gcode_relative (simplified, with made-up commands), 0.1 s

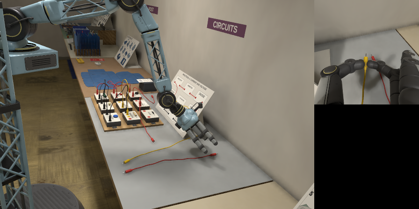R 604 -692 89, 48 -60 -64, -76 -65 3, 4, tips 0 -17 158, 30 106 172, 0 10 161, -30 105 171. Base. Camera -431 -1201 712, 72 58 -39, 65 -75 8

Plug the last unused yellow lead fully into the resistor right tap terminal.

G91 G1 X-10.8 Y11.6 Z18.8 A0.6 B-0.3 C-1.5 S0.0
